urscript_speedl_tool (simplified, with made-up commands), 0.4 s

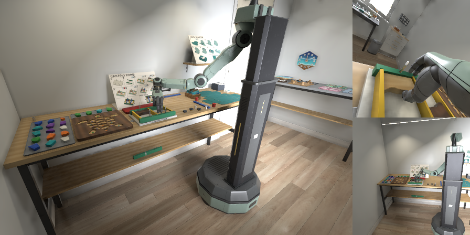R -113 434 1136, 3 92 -40, 7 -40 -91, 62, tips 19 16 148, 30 96 150, 8 97 150, -14 49 80. Base. Camera 488, 1 39 92, 100 -1 0

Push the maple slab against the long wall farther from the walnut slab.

speedl(in_tool([-0.010, -0.016, -0.007, 0.00, 0.00, 0.00]), a=5)
rq_move(118)
set_thumb([0.000, 0.000, 0.000])
set_index([0.000, 0.000, 0.000])
set_middle([0.000, 0.000, 0.000])
set_ring([0.000, 0.000, 0.000])
set_base([0.000, 0.000, 0.000])
